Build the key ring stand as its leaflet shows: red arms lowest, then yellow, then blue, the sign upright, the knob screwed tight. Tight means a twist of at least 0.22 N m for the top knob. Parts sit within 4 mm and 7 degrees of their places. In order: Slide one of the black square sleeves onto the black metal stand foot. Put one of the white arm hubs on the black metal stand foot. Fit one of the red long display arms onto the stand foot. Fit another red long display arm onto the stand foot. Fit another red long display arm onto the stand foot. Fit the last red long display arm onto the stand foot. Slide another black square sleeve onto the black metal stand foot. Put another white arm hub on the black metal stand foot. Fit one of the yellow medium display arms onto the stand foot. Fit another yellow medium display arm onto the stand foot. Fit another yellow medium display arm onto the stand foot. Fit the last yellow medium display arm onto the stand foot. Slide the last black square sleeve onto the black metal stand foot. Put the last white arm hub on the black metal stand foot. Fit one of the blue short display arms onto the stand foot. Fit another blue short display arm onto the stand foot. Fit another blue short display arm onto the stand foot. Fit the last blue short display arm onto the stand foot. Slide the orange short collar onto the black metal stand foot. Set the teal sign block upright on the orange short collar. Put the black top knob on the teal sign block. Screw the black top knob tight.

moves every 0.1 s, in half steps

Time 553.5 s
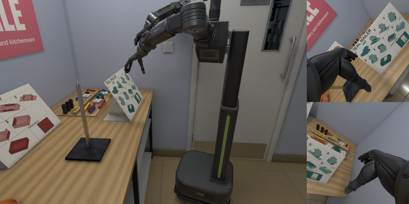C524 R478539611500600500407500538080t513490603i518589604m503590605r489590602l476588586e561474643 L475565505500600500593500463081t513510603i518411604m503411605r489410602l476412586e540499439

R504498501 L504498501
L510510501
L518528501
L531556501
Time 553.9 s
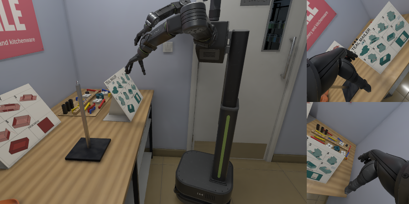C524 R478539611500600500407500538080t513490603i518589604m503590605r489590602l476588586e561474643 L476568505500600500593500463081t513510603i518411604m503411605r489410602l476412586e540499439

L544584500
L556606502
L562622503
L565630505
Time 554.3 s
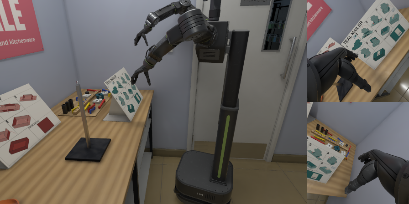C524 R478539611500600500407500538080t513490603i518589604m503590605r489590602l476588586e561474643 L484585505500600500593500463081t513510603i518411604m503410605r489410602l476412586e539505438

L567634505
L569634506
L572634504
L572632502
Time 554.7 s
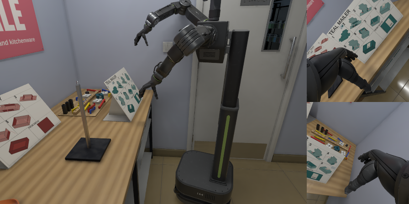C524 R478539611500600500407500538080t513490603i518589604m503590605r489590602l476588586e561474643 L495607505500600500593500463081t513510603i518411604m503410605r489410602l476412586e537518437

L575632501
L577630500
L580628498
L582628499
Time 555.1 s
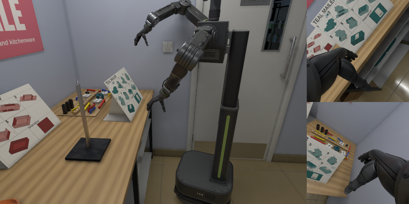C524 R478539611500600500407500538080t513490603i518589604m503590605r489590602l476588586e561474643 L506628505500600500593500463081t513510603i518411604m503410605r489410602l476412586e537534438

L584626498
L586626498
L587626496
L587626496
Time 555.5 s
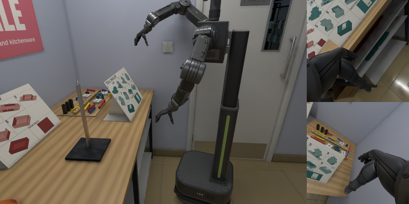C524 R478539611500600500407500538080t513490603i518589604m503590605r489590602l476588586e561474643 L519649504500600500593500463081t513510603i518411604m503410605r489410602l476412586e543550441

L587626496
L585624496
L580620496e554584543
L572612496e549576546
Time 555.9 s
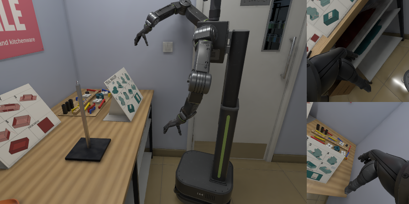C524 R478539611500600500407500538080t513490603i518589604m503590605r489590602l476588586e561474643 L532669503500600500593500463081t513510603i518411604m503410605r489410602l476412586e553564446

L563600498e545566546
L551582498e538554542
L538564499
L525542499
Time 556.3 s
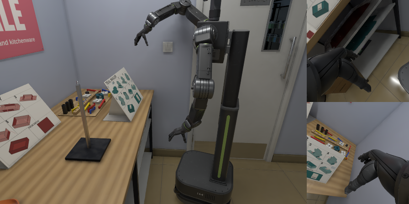C524 R478539611500600500407500538080t513490603i518589604m503590605r489590602l476588586e561474643 L539682502500600500593500463081t513510603i518411604m503410605r489410602l476412586e559574453

L515524500
hold
hold
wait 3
Rr500498500
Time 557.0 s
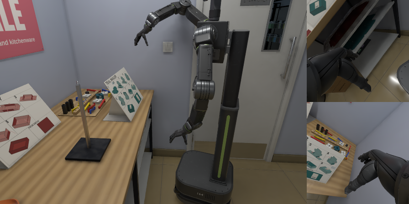C524 R478539611500600500407500538080t513490603i518589604m503590605r489590602l476588586e561474643 L541684502500600500593500463081t513510603i518411604m503410605r489410602l476412586e561576455

Ri501500500m501500500r500479500l501492504
Ri502500500r501454487l503466504
Rm502500500r502450465l506447486
Rr502467454l505456465
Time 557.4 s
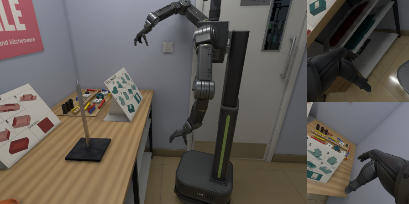C524 R478539611500600500407500538080t513490603i520589604m505590605r491539580l481543583e561474643 L541684502500600500593500463081t513510603i518411604m503410605r489410602l476412586e561576455

Rr501489469l502478463
Rr501498486l500498478
Rr500500496l500500493
R502496501t500503501i500494501m500497500l501500496
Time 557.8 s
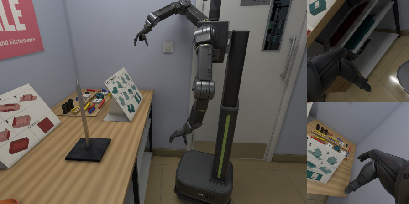C524 R478539611500600500407500538080t513489603i520589604m505590605r492534557l482533553e561474643 L541684502500600500593500463081t513510603i518411604m503410605r489410602l476412586e561576455

R502480499t500509501i500488501m500491500
R501458496502500501500t500511501i500486501m500488500
R500430492t500512500i500488500m500488500
R497408489503498503500t500511500i500489500m500488500
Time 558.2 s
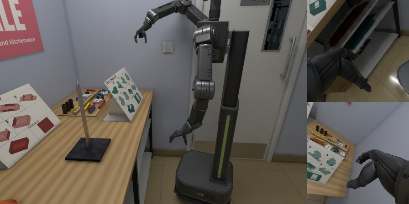C524 R477532610500600501407500538059t513502604i520573606m505576605r492534556l482532550e562473643 L541684502500600500593500463081t513510603i518411604m503410605r489410602l476412586e561576455

R498392491t500512500i500489500m500488500e516470482
R501384498t500507500i500496500m500489500e520468483
R507384512t500505500i500496500m500495500
R512388522500500500500t500504500m500497500
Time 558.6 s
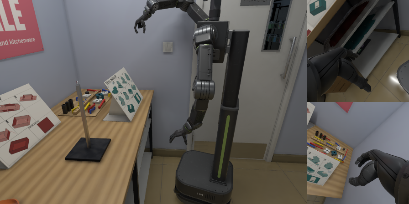C524 R477514610499600502407498537041t513511605i520565606m505565605r492534556l482532550e565468640 L541684502500600500593500463081t513510603i518411604m503410605r489410602l476412586e561576455

R512402522498502499500t500504500
R510418515t500504499i500497499m500497499
R506438502t501515498i500492499m500492498r500500498l500500498
R502456492498500499500t500501500i500501500m500499500r500499500l500501500
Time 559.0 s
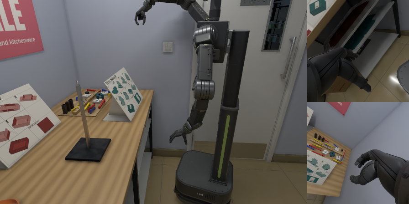C524 R478501612499600501407499538026t513521604i520559605m505560604r492534555l482532549e567466640 L541684502500600500593500463081t513510603i518411604m503410605r489410602l476412586e561576455

R501474490m500502501
R502486494498500499500i500504500r500500501l500500501
hold
hold
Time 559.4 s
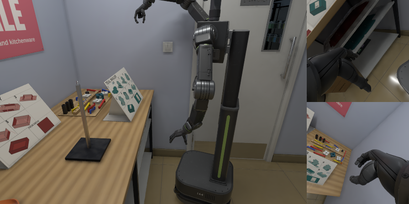C524 R478499611500600500407500538035t513516604i520563605m505563605r492534556l482533550e566465638 L541684502500600500593500463081t513510603i518411604m503410605r489410602l476412586e561576455

Rt500499500
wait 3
R506498502
hold
R505496504
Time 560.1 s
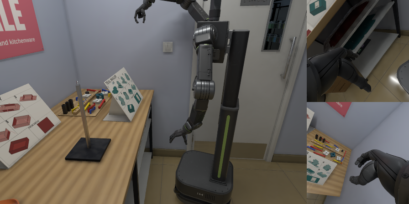C524 R478499611500600500407500538035t513515604i520563605m505563605r492534556l482533550e567465638 L541684502500600500593500463081t513510603i518411604m503410605r489410602l476412586e561576455

R505498504
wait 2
R504498501
B500500503
B501500510
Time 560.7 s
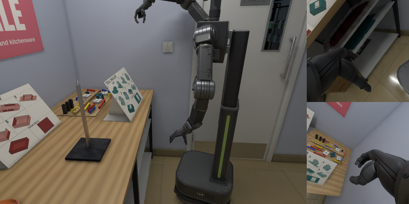C524 R478499611500600500407500537035t513515604i520563605m505563605r492534556l482533550e566465639 L541684502500600500593500463081t513510603i518411604m503410605r489410602l476412586e561576455

B503500520
B505499530
B506499540
B507499549
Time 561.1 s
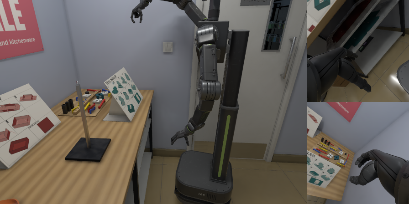C524 R471499601500600500404500529035t513515604i520563605m505563605r492534556l482533550e557465636 L543684498500600500596500471081t513510603i518411604m503410605r489410602l476412586e568576453

B508499556
B509499563
B510499569
B511499573
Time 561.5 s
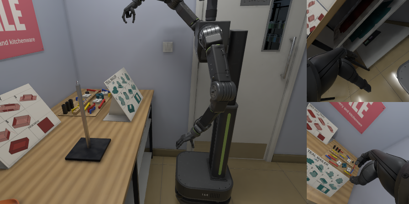C524 R461499576500600500401500510035t513515604i520563605m505563605r492534556l482533550e538465627 L551684489500600500599500490081t513510603i518411604m503410605r489410602l476412586e583576449

B512499576
B512499578
B512499579
B511500578
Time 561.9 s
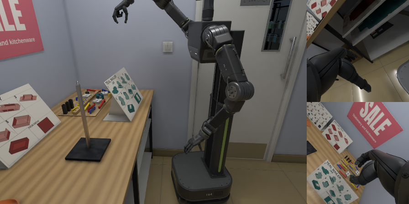C524 R453499543500600500401500487035t513515604i520563605m505563605r492534556l482533550e517465611 L562684479500600500599500514081t513510603i518411604m503410605r489410602l476412586e603576448

B511500576
B511499572
B510499568
B509499562
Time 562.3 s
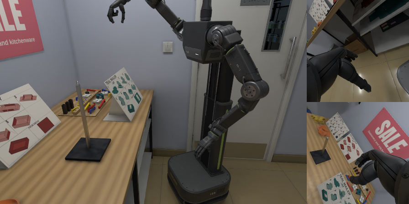C524 R454499511500600500406500465035t513515604i520563605m505563605r492534556l482533550e501465591 L574684473500600500594500535081t513510603i518411604m503410605r489410602l476412586e621576452

B508499554
B507499546
B505500538
B504500529
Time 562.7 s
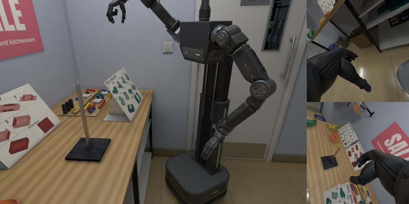C524 R459499490500600500413500452035t513515604i520563605m505563605r492534556l482533550e493465577 L583684471500600500587500549081t513510603i518411604m503410605r489410602l476412586e632576457

B503499518
B501499508
B500499506
B501498512
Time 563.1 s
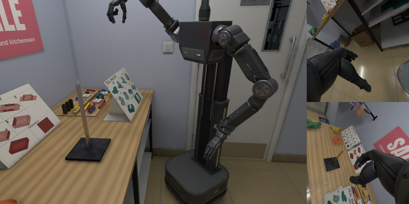C524 R460499486500600500414500448035t513515604i520563605m505563605r492534556l482533550e491465573 L585684471500600500585500552081t513510603i518411604m503410605r489410602l476412586e635576459

B503495522
B504493532
B505491541
B506490550
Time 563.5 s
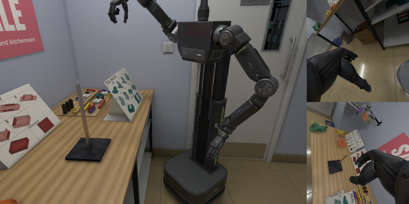C524 R464499475500600500420500440035t513515604i520563605m505563605r492534556l482533550e487465565 L590684472500600500580500560081t513510603i518411604m503410605r489410602l476412586e640576465

B507488558
B508486565
B509485570
B510485574
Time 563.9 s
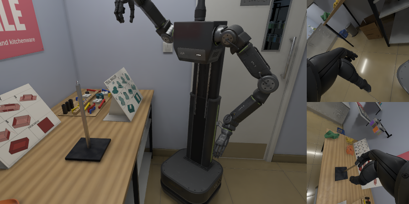C524 R475499456500600500433500426035t513515604i520563605m505563605r492534556l482533550e480465549 L599684477500600500567500574081t513510603i518411604m503410605r489410602l476412586e650576480

B510484577
B510484579
B510484579
B510484578
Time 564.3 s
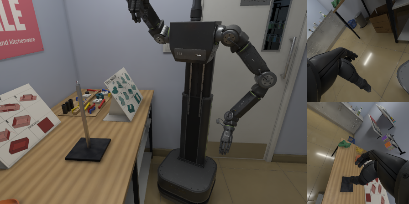C524 R493499436500600500452500412035t513515604i520563605m505563605r492534556l482533550e476465527 L608684486500600500547500588081t513510603i518411604m503410605r489410602l476412586e657576500

B509484575
B509485572
B508486567
B507487560
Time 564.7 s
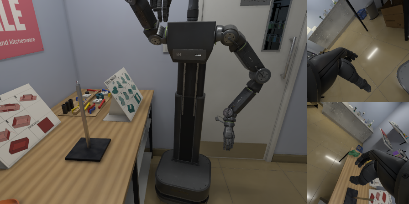C524 R513499421500600500473500404035t513515604i520563605m505563605r492534556l482533550e477465506 L615684495500600500527500596081t513510603i518411604m503410605r489410602l476412586e659576521

B507489553
B506491545
B504492536
B503494527
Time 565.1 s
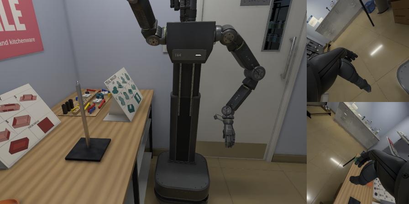C524 R528499414500600500487500401035t513515604i520563605m505563605r492534556l482533550e479465493 L618684502500600500513500599081t513510603i518411604m503410605r489410602l476412586e658576533

B502497517
hold
hold
hold
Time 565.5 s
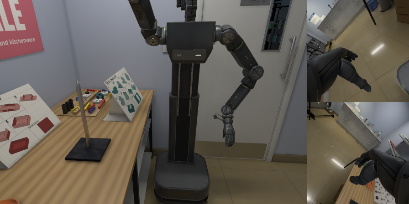C524 R531499413500600500490500401035t513515604i520563605m505563605r492534556l482533550e480465491 L619684504500600500510500600081t513510603i518411604m503410605r489410602l476412586e658576536

hold
hold
R496502502 L499502502
R498510503e501512498 L499510502e500512500
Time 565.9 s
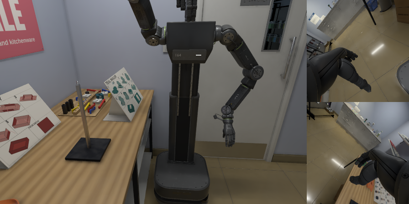C524 R531499413500600500490500401035t513515604i520563605m505563605r492534556l482533550e480465491 L619685504500600500510500600081t513510603i518411604m503410605r489410602l476412586e658576536

R498524503e500526500 L499524502e500526500
R498538503e501542498 L499538502e501540498
R498552503e498552499 L499552502e497552501
R498566503e497558498 L499566502e491562499
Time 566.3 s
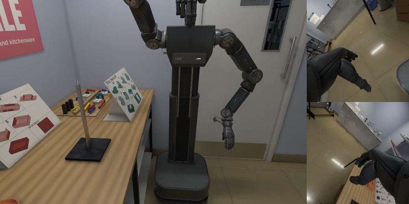C524 R531506413500600500490500401035t513515604i520563605m505563605r492534556l482533550e480470491 L619691504500600500510500599081t513510603i518411604m503410605r489410602l476412586e658581536

R498564503e498558499 L499566502e493562500
R498560503e501558498 L499560502e496560500
R498556503e501558498 L500556500e500556500
R498556503e501558498 L499556502e500556500
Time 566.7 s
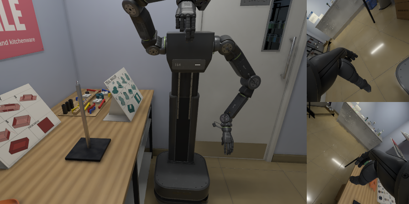C524 R531516413500600500490500401035t513515604i520563605m505563605r492534556l482533550e480480491 L619701504500600500510500599081t513510603i518411604m503410605r489410602l476412586e657591536

R498556503e501558498 L499556502e500558500
R498556503e501558498 L499556502e500558500
R498554503e501558498 L499556502e500556500
R498554503e501556498 L499554502e500556500
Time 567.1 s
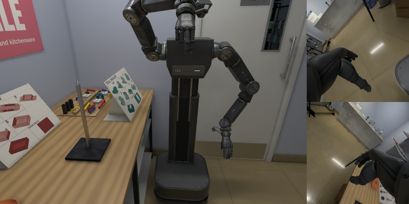C524 R531525413500600500490500401035t513515604i520563605m505563605r492534556l482533550e480489490 L619710504500600500510500600081t513510603i518411604m503410605r489410602l476412586e657600536

R499552502e501556498 L499552502e501554498
R499552502e501554498 L500552500e501554498
R499550502e503554499 L500552500e501554498
R498554503e500556500 L500554500e500556500
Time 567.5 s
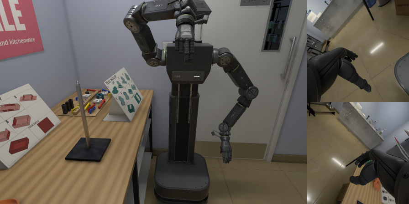C524 R531533413500600500490500401035t513515604i520563605m505563605r492534556l482533550e480498490 L619719504500600500510500600081t513510603i518411604m503410605r489410602l476412586e657609536

R498550503e502556501 L499550502e503554499
R498542503e503554502 L499542502e509548501
R498528503e504540500 L499528502e509534501
hold
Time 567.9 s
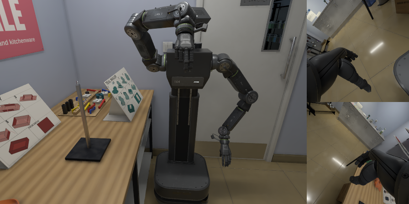C524 R531540413500600500490500401035t513515604i520563605m505563605r492534556l482533550e480506491 L618725504500600500510500600081t513510603i518411604m503410605r489410602l476412586e658617536

hold
hold
hold
E499500
E489499
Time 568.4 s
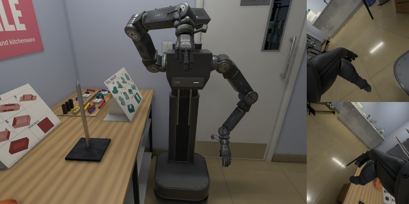C524 R531540413500600500490500401035t513515604i520563605m505563605r492534556l482533550e480507491 L618726504500600500510500600081t513510603i518411604m503410605r489410602l476412586e658618536

E470498
E443497
E415495
E388493
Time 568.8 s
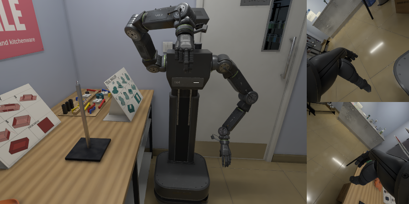C524 R531540413500600500490500401035t513515604i520563605m505563605r492534556l482533550e480507491 L618726504500600500510500600081t513510603i518411604m503410605r489410602l476412586e658618536

E366492
E348491
E337490
E331490
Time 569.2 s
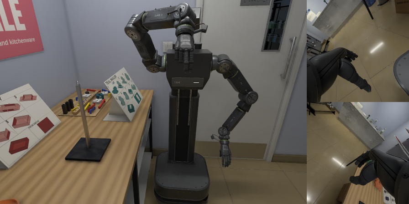C524 R531540413500600500490500401035t513515604i520563605m505563605r492534556l482533550e480507491 L618726504500600500510500600081t513510603i518411604m503410605r489410602l476412586e658618536

E333490
E340491
E354491
E373492
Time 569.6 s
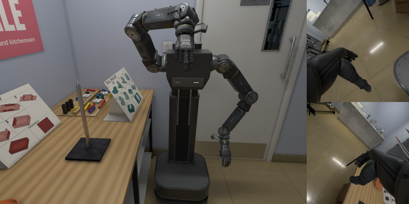C524 R531540413500600500490500401035t513515604i520563605m505563605r492534556l482533550e480507491 L618726504500600500510500600081t513510603i518411604m503410605r489410602l476412586e658618536

E398494
E426496
E456497
hold
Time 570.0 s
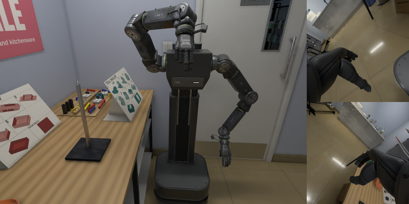C524 R531540413500600500490500401035t513515604i520563605m505563605r492534556l482533550e480507491 L618726504500600500510500600081t513510603i518411604m503410605r489410602l476412586e658618536

hold
hold
hold
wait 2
R481502515496494497500
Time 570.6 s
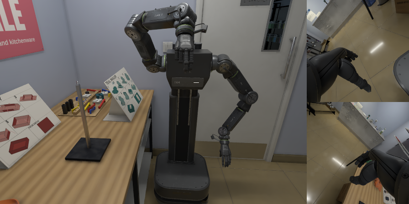C524 R531540413500600500490500401035t513515604i520563605m505563605r492534556l482533550e480507491 L618726504500600500510500600081t513510603i518411604m503410605r489410602l476412586e658618536

R460504529493488493500
R428506550490480488500
R403506563486476485500e363528568
R384506574485474483500e350544584
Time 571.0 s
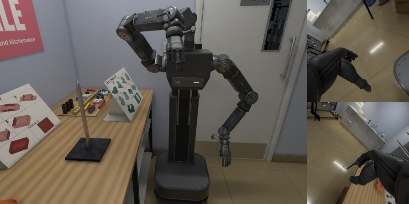C524 R523541419505600495498495400035t513515604i520563605m505564605r492534556l482533550e466509497 L618726504500600500510500600081t513510603i518411604m503410605r489410602l476412586e658618536

R375504580487476483500e350562594
R369504581489478484500e359578600
R367504581489482484500e373592602
R367502581491484484500e389600603
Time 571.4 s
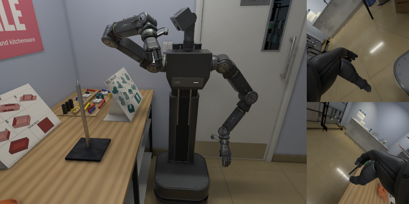C524 R503542431515598488510486401035t513515604i520563605m505564605r492534556l482533550e443520513 L618726504500600500510500600081t513510603i518411604m503410605r489410602l476412586e658618536

R367502581492488486500e405606602
R367502581492490486500e422610599
R367502581494494487500
R366502583496496487500
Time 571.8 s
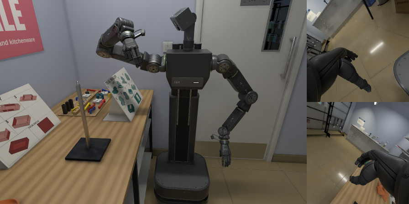C524 R482542444524596484514480403036t513515604i520563605m505564605r492534556l482533550e429537530 L618726504500600500510500600081t513510603i518411604m503410605r489410602l476412586e658618536

R366504583497498485500
R366504583499500486500
R371506580499502486500
R389506571500504490500
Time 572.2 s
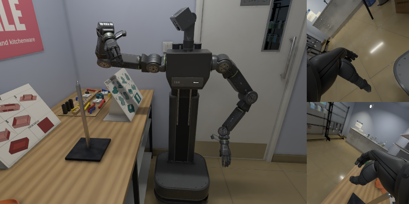C524 R461543457532593482512477404036t513515604i520563605m505564605r492534556l482533550e425554542 L618726504500600500510500600081t513510603i518411604m503410605r489410602l476412586e658618536

R412506559500504492500
R426506549501504492500e502532541 Le500502500
R430504546501504492500e503516547 Le500502500
R417508554502508490500e508502565 Le500500498
